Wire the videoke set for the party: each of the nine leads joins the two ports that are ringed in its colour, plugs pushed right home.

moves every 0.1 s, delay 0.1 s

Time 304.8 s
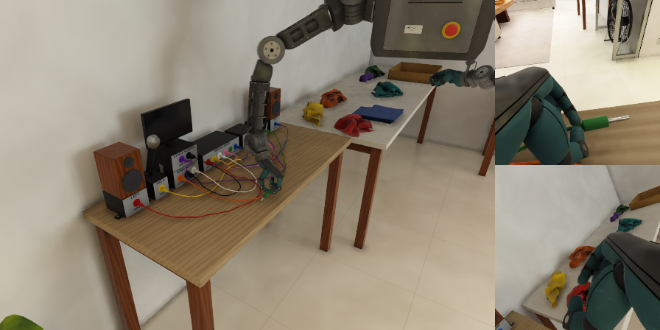C527 R700588623419544538535484593008t518530606i518564608m507543575r490540566e755562495 L520673524481588457409500541000t517464606i519447608m507456567r490458560e520546571

hold
L500489501
L500479503500501500500
L497480511500506501500
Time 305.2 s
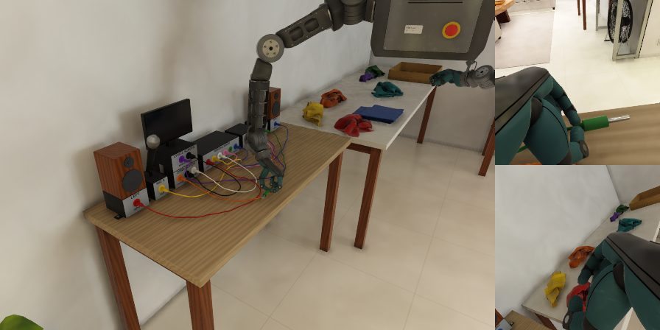C527 R700588623419544538535484593008t518530606i518564608m507543575r490540566e755562495 L520669524480588457409500542000t517464606i519447608m507456567r490458560e518541573

L496488521501512501500
L495494533501519500500
L492496542501525500500
L491498548502528501500
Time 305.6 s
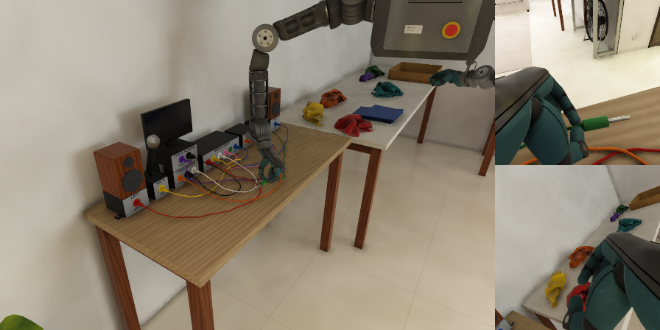C527 R700588623419544538535484593008t518530606i518564608m507543575r490540566e755562495 L517665538469589466423499564000t517464606i519447608m507456567r490458560e516536586

L491498549502528502500
L490498549502529502500
L489498549502529502500
L489498549501529501500
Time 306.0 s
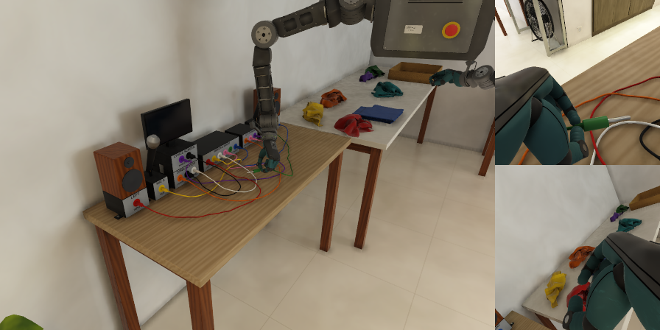C527 R700588623419544538535484592008t518530606i518564608m507543575r490540566e755562495 L512664559457589484457495590000t517464606i519447608m507456567r490458560e517534595

L489498549501529501500
L489498549502529502500
L489498549502529502500i501504498
L489498549502529501500
